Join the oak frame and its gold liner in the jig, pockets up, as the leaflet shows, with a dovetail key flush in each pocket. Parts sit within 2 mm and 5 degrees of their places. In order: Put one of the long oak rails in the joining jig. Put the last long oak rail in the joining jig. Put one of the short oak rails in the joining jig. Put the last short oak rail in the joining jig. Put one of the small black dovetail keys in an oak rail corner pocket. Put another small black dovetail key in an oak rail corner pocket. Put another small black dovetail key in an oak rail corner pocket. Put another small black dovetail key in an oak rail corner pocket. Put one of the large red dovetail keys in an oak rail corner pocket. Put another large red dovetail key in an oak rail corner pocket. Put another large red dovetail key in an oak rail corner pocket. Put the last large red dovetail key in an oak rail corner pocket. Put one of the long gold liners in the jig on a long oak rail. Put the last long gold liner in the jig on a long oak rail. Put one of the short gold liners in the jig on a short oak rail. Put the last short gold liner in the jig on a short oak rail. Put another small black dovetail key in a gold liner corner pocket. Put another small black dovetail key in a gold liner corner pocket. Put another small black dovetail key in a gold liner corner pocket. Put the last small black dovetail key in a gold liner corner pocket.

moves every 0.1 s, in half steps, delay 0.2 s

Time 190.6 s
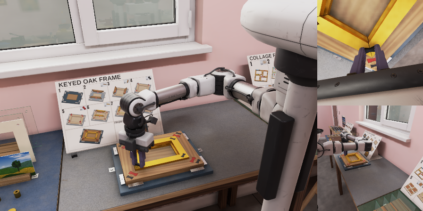C526 R480644422500600499588499452021e560586468

R500500500498500500510
R500500500498500500506
R500500500500500500500
hold
hold
hold
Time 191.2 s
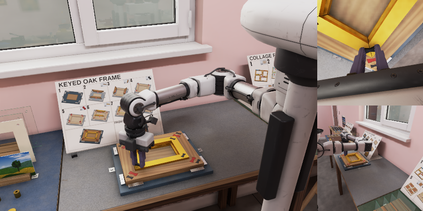C526 R480644422500600498588499452026e560586468

R500496500
R500488500
R500488500500500500486
hold
hold
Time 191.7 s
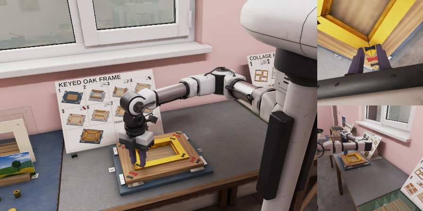C526 R480643422500600499588499452013e560585468

hold
R500504500
R500510500
R500512500
R500512502
R500508502
